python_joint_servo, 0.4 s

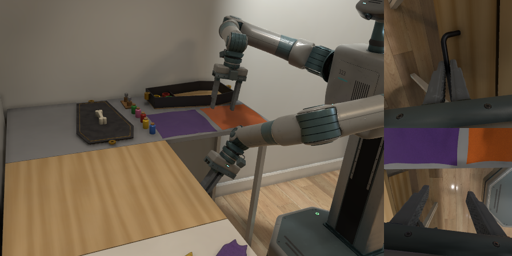R joints 110 59 -100 129 -85 86 -11, 495 -289 892, 14 1 -99, -98 18 -13, 74. L joints 88 4 -120 91 -132 65 18, 694 -48 660, 58 1 -81, 81 1 58, 10. Torso joints 555. Base. Camera 1188 907 1423, -39 -82 -42, -91 40 6
right.servo_j([1.918, 1.031, -1.751, 2.248, -1.486, 1.501, -0.190])
right.gripper.move(0.074)
left.servo_j([1.544, 0.069, -2.095, 1.587, -2.311, 1.139, 0.308])
left.gripper.move(0.010)
torso.move(0.555)
base.move(0.000, 0.000, 0.000)

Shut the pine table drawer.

right.servo_j([1.918, 1.030, -1.751, 2.246, -1.486, 1.500, -0.191])
left.servo_j([1.540, 0.066, -2.097, 1.549, -2.320, 1.114, 0.283])
left.gripper.move(0.000)
